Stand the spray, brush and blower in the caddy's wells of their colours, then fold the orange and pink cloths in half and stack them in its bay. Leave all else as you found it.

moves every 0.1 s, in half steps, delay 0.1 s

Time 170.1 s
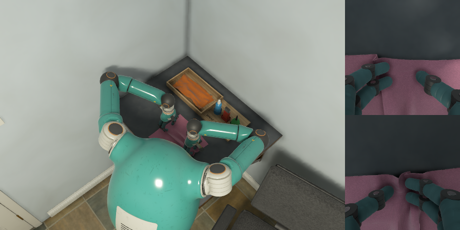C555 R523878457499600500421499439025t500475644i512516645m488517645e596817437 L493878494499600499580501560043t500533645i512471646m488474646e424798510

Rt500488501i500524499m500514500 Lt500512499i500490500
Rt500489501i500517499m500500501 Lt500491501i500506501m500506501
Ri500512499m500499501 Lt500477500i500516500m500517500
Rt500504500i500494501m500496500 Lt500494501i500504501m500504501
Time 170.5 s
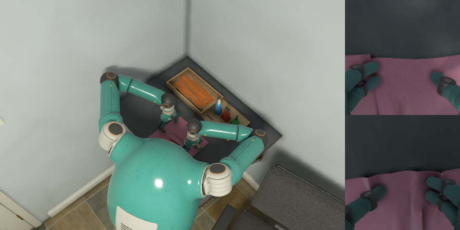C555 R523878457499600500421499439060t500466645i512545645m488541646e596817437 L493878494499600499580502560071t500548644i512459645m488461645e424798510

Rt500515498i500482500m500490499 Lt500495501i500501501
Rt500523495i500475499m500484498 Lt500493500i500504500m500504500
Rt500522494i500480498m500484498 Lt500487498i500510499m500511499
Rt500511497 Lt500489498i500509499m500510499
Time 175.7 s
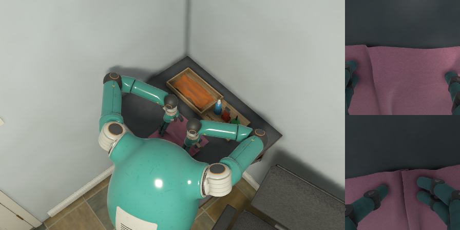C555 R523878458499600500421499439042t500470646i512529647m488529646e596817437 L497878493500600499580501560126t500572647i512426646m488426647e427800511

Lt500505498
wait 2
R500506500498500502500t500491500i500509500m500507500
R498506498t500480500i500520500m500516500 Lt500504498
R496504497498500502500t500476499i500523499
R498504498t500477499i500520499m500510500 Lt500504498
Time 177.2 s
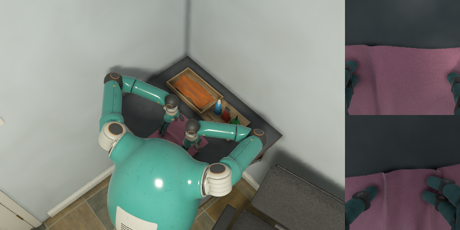C555 R521878457499600499421499439066t500456645i512542647m488536646e594818438 L498878494499600499580501560126t500576645i512426646m488426646e428800511

R495504495t500506500i500496500m500496501
Rm500498501 Lt500501500
Rt500505500i500498500 Lt500501500
Ri500499500 Lt500501500
Rt500504500
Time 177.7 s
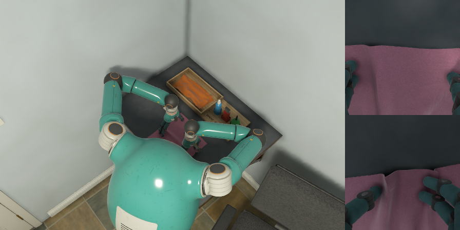C555 R520878456499600499421499439058t500460645i512538647m488531646e594818438 L498878494499600499580501560126t500575646i512426646m488426646e428800511

hold
Rt500503500i500500499m500501500 L500504502t500496500i500505500m500504500
R498496498t500499500i500503500m500506500 L500496502t500488500i500512500m500512500
R498486498t500492500i500509500m500514500 L498488500i500512500m500512500e502486502
R494476499t500487500i500513500m500519500 L494482499t500489500i500511500m500511500
R490472498t500488500i500511500m500515500 L494484499t500493500i500511500m500511500
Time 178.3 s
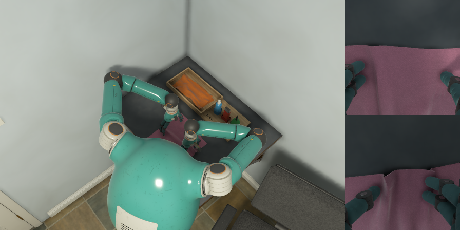C555 R520876456498600499421498439069t500456646i512543647m488540647e594818438 L497876494499600499580502560109t500564646i512438647m488438647e428798511

R486478500 L494488499t500494500i500512500m500511500
R486488500 L494492499t500494500i500511500m500511500
R488496500 L492496501t500494500i500512500m500511500
R490500498 L492498499t500493499i500512500m500511500
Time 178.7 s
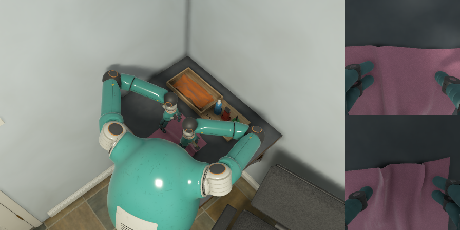C555 R517872455498600499421498439088t500447646i512552647m488551647e592816441 L496874494498600499580502560088t500556646i512452647m488451647e427796511

R494504499 L492500499t500492499i500512500m500512500
R498508500 L494500499t500491500i500505500m500510500
R500514500 L494500499t500491500i500505500m500505500
R500516498 L492500499t500491500m500503500
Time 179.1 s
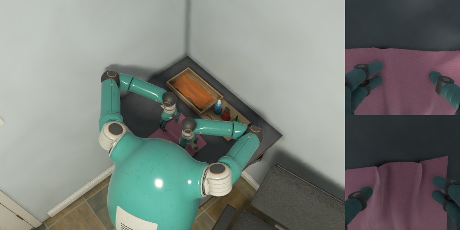C555 R516873455498600499421498439088t500447646i512552647m488552647e591816442 L494873493498600499580502560066t500547646i512463647m488464647e425796511

R500518498 L492502499t500491500
R500518500 L492502499t500496499i500505499m500505499
R500518500 L492500499t500488498i500511498m500511498
R500518500 L494500499t500497500i500502500m500502500
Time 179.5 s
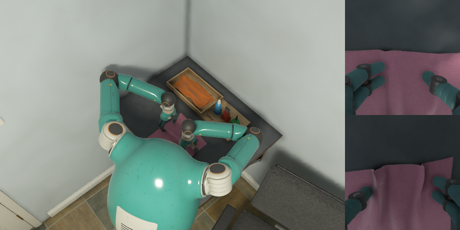C555 R516877455498600499421498439088t500447646i512552647m488552647e591819441 L493874493498600499580502560053t500537645i512468646m488467646e424796511

Li500496501m500497501
Li500494501
hold
hold
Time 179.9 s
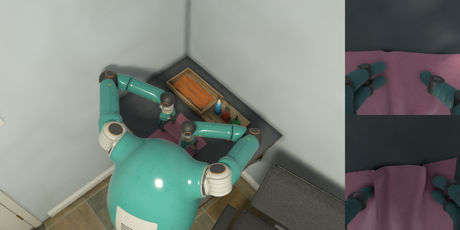C555 R516878455499600499421498439088t500447645i512552647m488552647e591820440 L492874493498600499580502560051t500535645i512466647m488467647e423796510

R502504502t500497500i500503500m500504500
R504504503t500489500i500512500m500514500
R505504505t500475498i500522499m500524498
R507506507t500475498i500518500m500519499
R509506507t500484498
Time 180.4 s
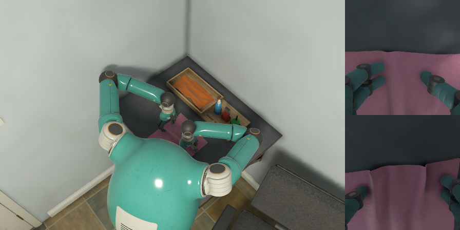C555 R516878456499600499421498439117t500435646i512568647m488569646e591820440 L492874493498600499580502560051t500535645i512466647m488467647e423796510

R509506505t500493499i500503500m500502501
R509504505m500499501e507494497
R509506505t500498500e509494497
R509506507 L500500502
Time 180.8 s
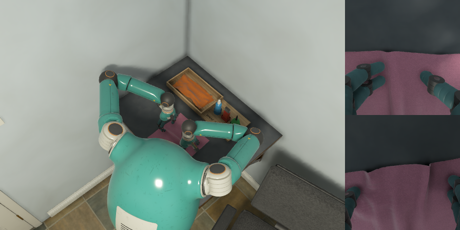C555 R517878457499600500421499439126t500428646i512574647m488575646e591819440 L492874493498600499580502560051t500535645i512466647m488467647e423796510

R509506507
R511508508
R511508508t500495498
R511508508t500493497
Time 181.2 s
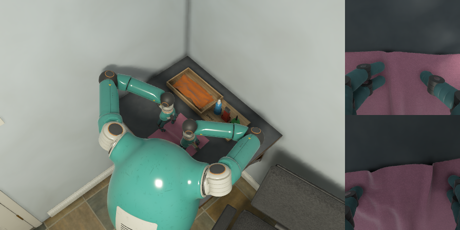C555 R518878457499600500421499439126t500432648i512574647m488574647e592818440 L492873493498600499580502560051t500535645i512466647m488467647e423796510

R511508508
Rt500492497
hold
Rt500493498
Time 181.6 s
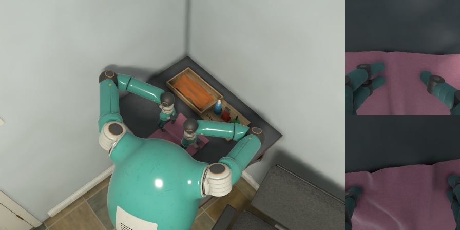C555 R519878458499600500421499439126t500429646i512574647m488574647e593818440 L492873493498600499580502560051t500535645i512466647m488467647e423796510

hold
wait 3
R504498503t500501499i500496500m500495500
R506490503t500510499i500488500m500488500 L502500498
R506486503500500502500t500511500i500488500m500489500
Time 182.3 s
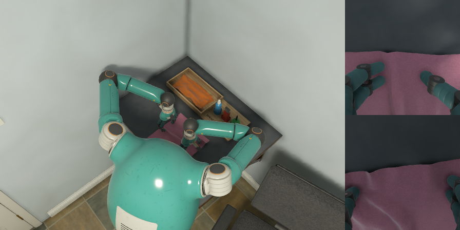C555 R519877458499600499421499439126t500428646i512571647m488571647e593818440 L492874493498600499580502560051t500535645i512466647m488467647e423796510

R508482503t500510500i500489500m500489500
R508486503t500507500i500489500m500489500
R507490505t500506500i500489500m500489500
R507494505t500505500i500489500m500489500 L500502500
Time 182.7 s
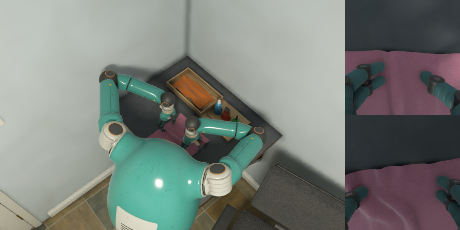C555 R521874459498600499421498439098t500441646i512556647m488556647e594816439 L492873493498600499580502560051t500535645i512466647m488467647e423796511

R507498505t500506500i500489500m500489500
R508500503t500507500i500489500m500489500
R508500503t500508500i500488500m500489500
R510500503t500509500i500489500m500489500
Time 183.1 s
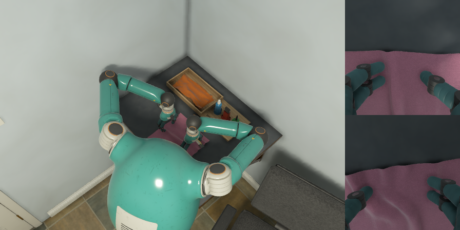C555 R523874460498600499421498439077t500448646i512542647m488543647e595815439 L492874493498600499580502560051t500535645i512466647m488467647e423796510

R508502503t500509500i500495500m500495500
R504502503t500509500i500496500m500495500
Rt500509500 L500502500
R500502500t500503499i500496499m500496499 L500504500
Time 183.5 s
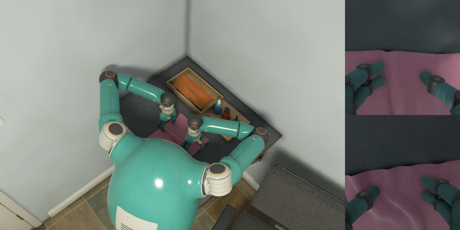C555 R524874461498600499421498439059t500459646i512535647m488535647e596814438 L492874493498600499580502560051t500535645i512466647m488467647e423796510

R500504500t500511498i500489498m500489498 L500506500
R500506500t500502500i500499500m500499500 L500506500
R500508500t500509498i500496499m500496499 L500508500
R500510500t500499501i500505501m500505501 L500510500
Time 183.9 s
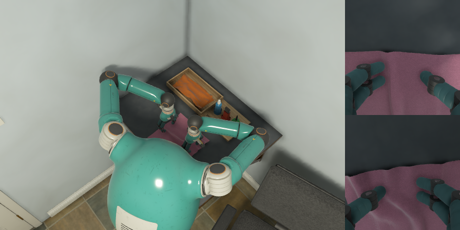C555 R524875461498600499421498439046t500466645i512529646m488529646e596815438 L492875493498600499580502560051t500535645i512466647m488467647e423796510

R500512500 L500510500
R500512500t500497501 L500510500
R500510500m500502500 L500510500
R500508500 L500508500
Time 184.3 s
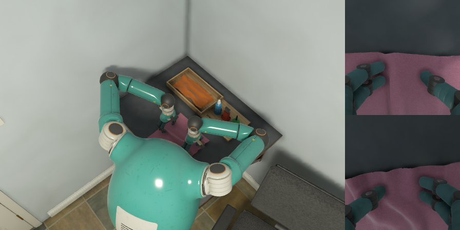C555 R524877461498600499421498439049t500466646i512532647m488532647e596816437 L492877493498600498580502560051t500535645i512466647m488467647e423798510

R500508500 L500506500
L498506500
L498506500500500500500
Lt500501501
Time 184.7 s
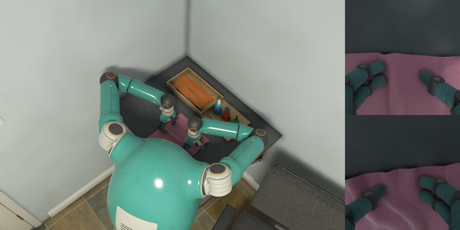C555 R524878461499600500421499439050t500466645i512532647m488533647e596817437 L492877493499600499580502560051t500534645i512466647m488467647e423798510

Ri500501500 Lm500499500
Rt500504500i500496500m500496500 Lt500497501i500504500m500504500
Rt500512500i500488500m500488500 Lt500488500i500512500m500512500
Rm500488500 Lt500488500i500512500m500512500
Rt500504499i500496499m500497499 Lt500498500i500501500m500501500
Rt500511496i500486497m500491497 Lt500490497i500509498m500509498
